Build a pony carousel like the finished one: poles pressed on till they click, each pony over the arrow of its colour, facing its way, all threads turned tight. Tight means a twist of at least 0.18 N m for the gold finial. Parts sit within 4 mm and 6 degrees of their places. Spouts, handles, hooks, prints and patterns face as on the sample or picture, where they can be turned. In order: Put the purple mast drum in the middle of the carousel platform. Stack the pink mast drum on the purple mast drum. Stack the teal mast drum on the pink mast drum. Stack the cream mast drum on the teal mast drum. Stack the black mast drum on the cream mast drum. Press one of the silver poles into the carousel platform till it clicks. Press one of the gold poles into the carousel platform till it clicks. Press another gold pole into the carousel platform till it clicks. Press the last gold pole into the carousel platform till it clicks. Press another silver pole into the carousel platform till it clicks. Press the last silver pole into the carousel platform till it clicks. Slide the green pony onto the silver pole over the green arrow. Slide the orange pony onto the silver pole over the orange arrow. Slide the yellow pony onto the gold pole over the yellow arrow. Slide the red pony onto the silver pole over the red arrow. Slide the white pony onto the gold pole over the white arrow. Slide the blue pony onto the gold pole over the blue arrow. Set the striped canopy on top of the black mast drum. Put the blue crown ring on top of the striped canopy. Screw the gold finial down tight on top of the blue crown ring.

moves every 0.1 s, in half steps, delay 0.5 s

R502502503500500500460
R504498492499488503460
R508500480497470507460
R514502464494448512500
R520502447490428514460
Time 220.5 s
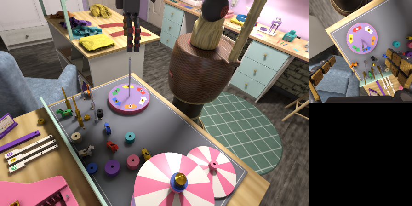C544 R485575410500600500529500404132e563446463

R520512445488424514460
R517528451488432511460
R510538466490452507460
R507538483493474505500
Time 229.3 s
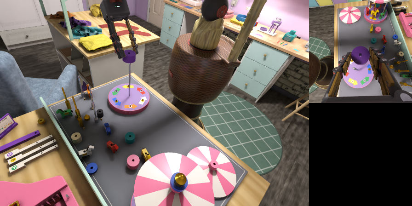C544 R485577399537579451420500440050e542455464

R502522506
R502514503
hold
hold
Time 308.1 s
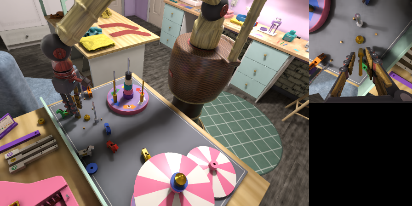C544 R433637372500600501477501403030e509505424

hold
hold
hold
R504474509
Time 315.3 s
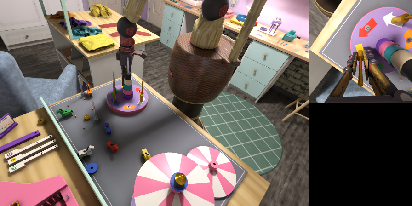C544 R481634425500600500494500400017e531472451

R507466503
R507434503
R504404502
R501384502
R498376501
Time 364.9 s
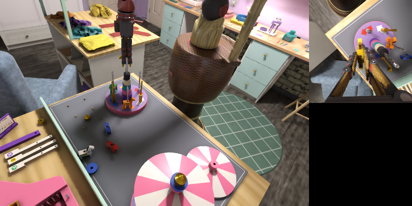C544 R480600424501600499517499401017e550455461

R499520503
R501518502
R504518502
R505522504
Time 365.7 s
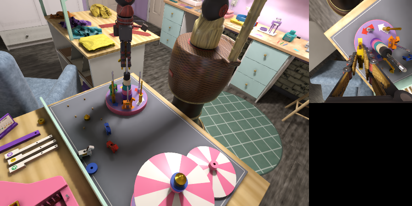C544 R479605424500600500517500401017e547457459

R503556501
R502540503
R502524503
R504516502
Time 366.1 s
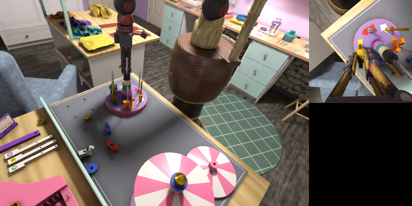C544 R480612424501600500517500401017e543460457

R504508502
hold
hold
R502502503500500500513
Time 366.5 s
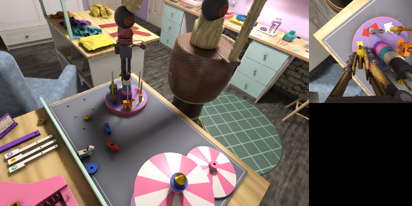C544 R479625424500600500517500401017e536467453

hold
hold
hold
hold
R501498502
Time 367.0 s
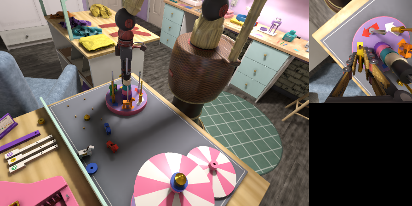C544 R480627424500600500517500401017e535468453

R501484502
R501458502
R501424502
R501396502
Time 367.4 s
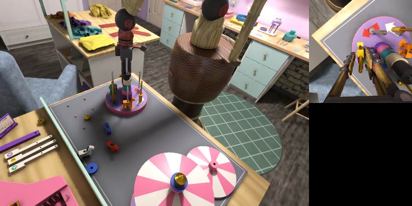C544 R480627424500600500517500401030e535468453

R493378497500502500500
R483374490499506498500
R461390476501512497500
R433418456502518499500
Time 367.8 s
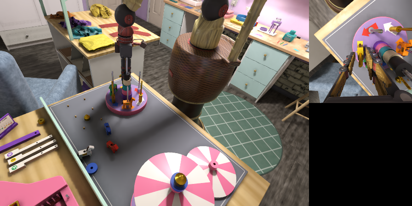C544 R480621424500600500517500401030e537466454

R420452431502524499500
R426480410500532500500
R450496393500534500500
R483500380498534501500
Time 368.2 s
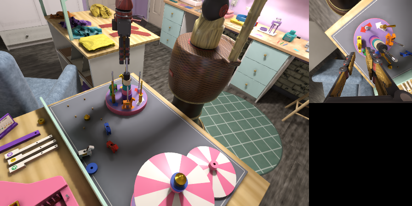C544 R478599423499600499515499401030e550455460

R511500376498534501500
R527498374498532501500
R535498376498530501500
R538500376498530501500
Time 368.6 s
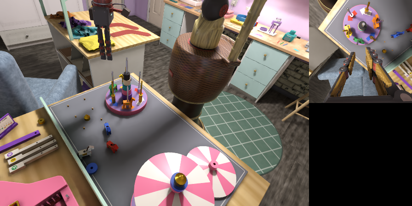C544 R461587406500600500494500400030e543457455

R538504379498530501500
R536508380497528499500
R534518388497526499500
R532538400498524501500
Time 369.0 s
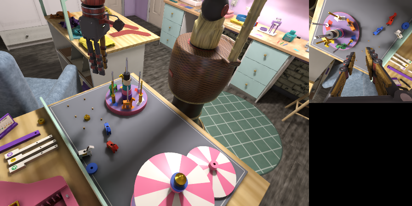C544 R463586379500600500470500405030e539463441

R528560417498520501500
R522580441497514499500
R513590466497510499500
R508594487
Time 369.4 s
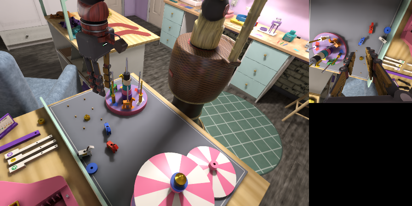C544 R470587352500600500450500413030e539469427

R505592497
R504586502
R502572503
R503554505
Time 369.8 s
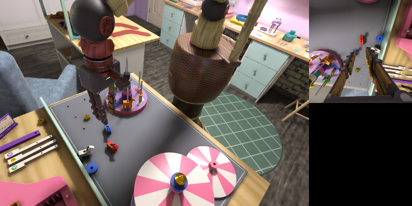C544 R475598337500600500440501420030e538481414

R502536503
R502520503
R502512503
hold
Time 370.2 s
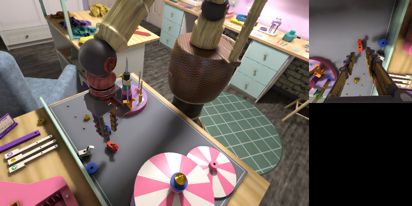C544 R476620334501600500438501421030e534491408

hold
hold
R504516502
R504536502
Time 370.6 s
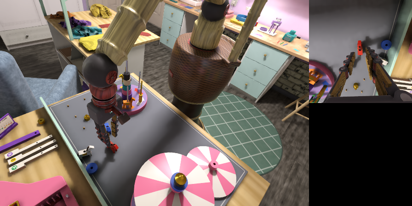C544 R476627334501600500438500421030e533496406

R504548502500502500500
R503544501
R505534504
R505524504498500501482
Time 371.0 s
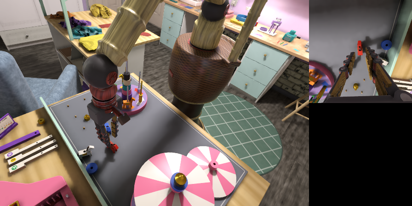C544 R476628334500600499438500421030e533496406

R504516502
R504512502
hold
R501500502
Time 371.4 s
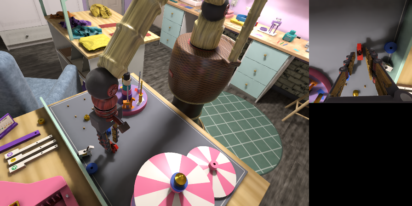C544 R476637334501600500438500422030e531502404

hold
hold
R501498502500500500493
R501498502500500500504
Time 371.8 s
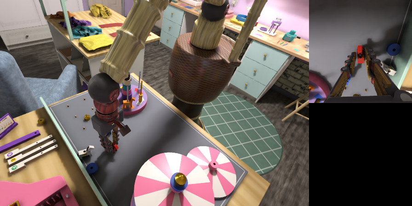C544 R477641334500600499438500422021e531504403

hold
hold
R504472502
R504440502
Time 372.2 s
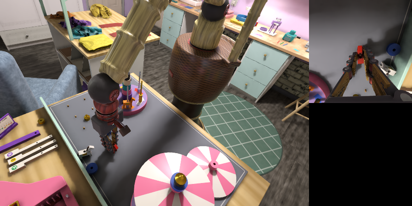C544 R477641334500600499438500422017e531504403

R501402502
R503384508501496502500
R507374517503484501500
R516380533502468499500
R524400559502444499500
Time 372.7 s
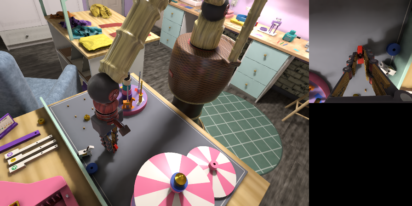C544 R477639334501600499438500422017e531503404

R532424580502422499500
R538454593502410499500
R539476595502406499500
R541494594503406501500
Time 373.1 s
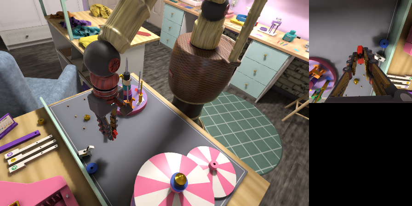C544 R477616336499600499442499419017e536488410

R539500592503406501500
R541502594502406499500
R539500595502406499500
R537500596500406500500
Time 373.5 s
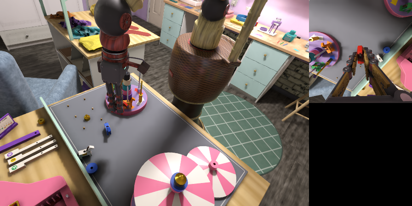C544 R483599351500600498490498401017e544471424

R536498594501408502500
R533498594503408501500
R528500593503406501500
R518500592502406499500
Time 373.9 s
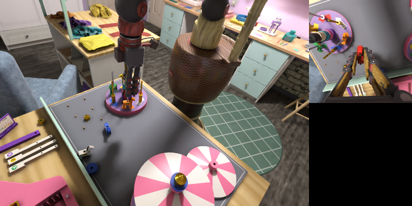C544 R491599370500600499557499418017e550462436

R508500592500408500500
R497500583501418502500
R486502571501432502500
R485504552503450501500
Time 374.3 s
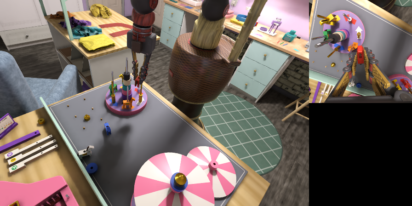C544 R498598391500600499596500473017e557456448

R490504534503468501500
R495506521501480502500
R498508511500488500500
R500504507
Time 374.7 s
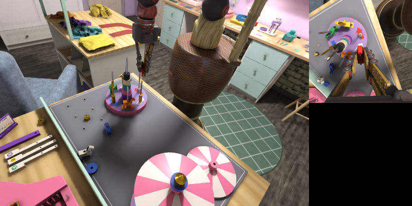C544 R500599408500600498595500532017e561452458

hold
hold
R504500502
R503502501
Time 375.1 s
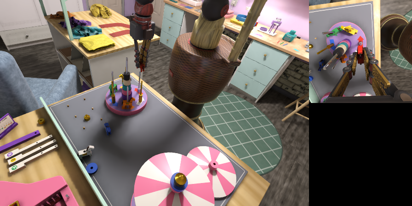C544 R497600417500600499578500562017e560452461

R503510501
R504520499
R506522501
R504520502
R502520503
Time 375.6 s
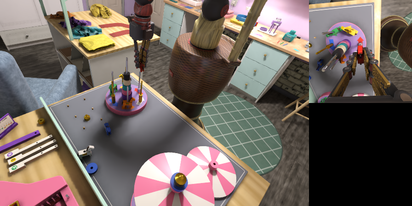C544 R497600418501600499577500564017e559452460

R502522503
R501532502
R503546501
R504564502
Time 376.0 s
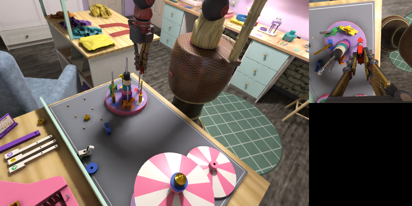C544 R497604418501600499577500564017e558454459

R504574502
R502574503
R502562503
R504546502
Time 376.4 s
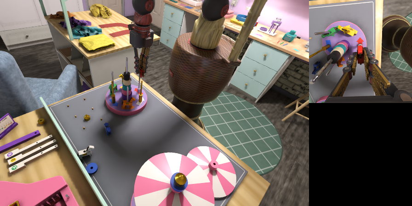C544 R497609418501600499577500564017e554456457

R504532502
R504522502
R501514502
R501506502
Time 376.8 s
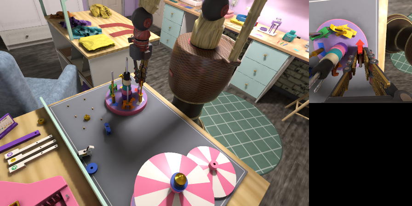C544 R497622418501600500577499564017e545464450

hold
hold
R504502502500500500513
hold
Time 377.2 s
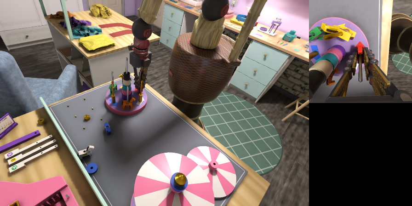C544 R497632418501600499577500564017e541469447

hold
hold
hold
hold
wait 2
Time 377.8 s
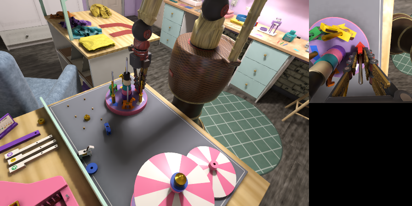C544 R497633418500600499577500564017e540469447

R501486502
R501462502
R501430502
R501402502
R503384498501498502500
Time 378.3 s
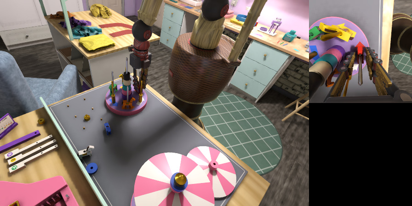C544 R497633418501600499577500564030e540469447

R506378491500496500500
R513386474502490499500
R523400450502480499500
R527430420503470501500
